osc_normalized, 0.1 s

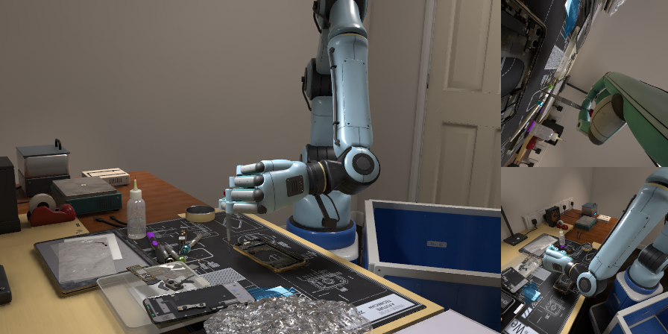R 409 495 118, 97 -16 -16, 16 99 3, 0, tips 22 45 127, 23 64 129, 8 53 75, -12 51 67, -26 49 61. Camera 180 1314 361, 21 -96 -21, -98 -21 2

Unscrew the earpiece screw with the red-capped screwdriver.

[0.003, -0.002, 0.001, 0.000, 0.000, 0.000, 1.00, 0.000, 0.000, 0.000, 0.000, 0.000, 0.000, 0.000, 0.000, 0.000, 0.000, 0.000, 0.000, 0.000, 0.000, 0.000]
